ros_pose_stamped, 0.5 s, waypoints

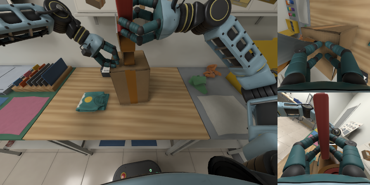R 423 -20 455, 6 100 -3, 82 -3 58, 15, tips 18 -15 130, 19 17 130, -19 19 131, -19 -13 130. L 531 37 286, -2 -67 -74, 2 74 -67, 5, tips 19 10 131, 19 -11 131, -19 -11 132, -19 10 131. Base. Head -9 49. Camera 129 -12 516, 65 -10 -75, -15 -99 0
right_pose: {position: {x: 0.4226, y: -0.0204, z: 0.4550}, orientation: {x: -0.348, y: -0.626, z: -0.629, w: 0.303}}
right_gripper: {position: 0.0150}
right_thumb: {thumb_x: 0.0180, thumb_y: -0.0145, thumb_z: 0.1303}
right_index: {index_x: 0.0186, index_y: 0.0167, index_z: 0.1303}
right_middle: {middle_x: -0.0186, middle_y: 0.0187, middle_z: 0.1311}
right_ring: {ring_x: -0.0186, ring_y: -0.0127, ring_z: 0.1304}
left_pose: {position: {x: 0.5313, y: 0.0366, z: 0.2858}, orientation: {x: -0.014, y: -0.933, z: 0.358, w: 0.004}}
left_gripper: {position: 0.0051}
left_thumb: {thumb_x: 0.0186, thumb_y: 0.0104, thumb_z: 0.1312}
left_index: {index_x: 0.0186, index_y: -0.0109, index_z: 0.1311}
left_middle: {middle_x: -0.0186, middle_y: -0.0108, middle_z: 0.1316}
left_ring: {ring_x: -0.0186, ring_y: 0.0104, ring_z: 0.1312}
base: {forward: 0.0000, left: 0.0000, turn_left: 0.000}
head: {pan: -0.151, tilt: 0.851}

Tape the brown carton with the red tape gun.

right_pose: {position: {x: 0.3889, y: -0.0195, z: 0.4444}, orientation: {x: -0.334, y: -0.635, z: -0.634, w: 0.290}}
right_gripper: {position: 0.0002}
right_thumb: {thumb_x: 0.0183, thumb_y: 0.0107, thumb_z: 0.1174}
right_index: {index_x: 0.0196, index_y: -0.0215, index_z: 0.1045}
right_middle: {middle_x: -0.0176, middle_y: -0.0208, middle_z: 0.1069}
right_ring: {ring_x: -0.0176, ring_y: 0.0195, ring_z: 0.1104}
left_pose: {position: {x: 0.5318, y: 0.0360, z: 0.2804}, orientation: {x: -0.014, y: -0.934, z: 0.357, w: 0.006}}
left_gripper: {position: 0.0136}
left_thumb: {thumb_x: 0.0195, thumb_y: 0.0191, thumb_z: 0.1340}
left_index: {index_x: 0.0186, index_y: -0.0106, index_z: 0.1310}
left_middle: {middle_x: -0.0186, middle_y: -0.0110, middle_z: 0.1315}
left_ring: {ring_x: -0.0186, ring_y: 0.0193, ring_z: 0.1339}
